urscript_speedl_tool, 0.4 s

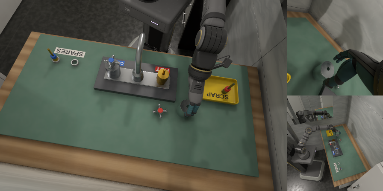R 182 518 194, 0 100 2, -20 2 -98, 65, tips 12 1 104, 20 78 105, 5 78 105. Base. Camera 616, 5 92 39, 100 -5 0

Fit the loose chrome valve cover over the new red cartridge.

speedl(in_tool([0.001, 0.001, 0.000, -0.01, 0.00, -0.01]), a=5)
rq_move(50)
set_thumb([0.000, 0.000, 0.000])
set_index([0.000, 0.000, 0.000])
set_middle([0.000, 0.000, 0.000])
set_base([0.000, 0.000, 0.000])
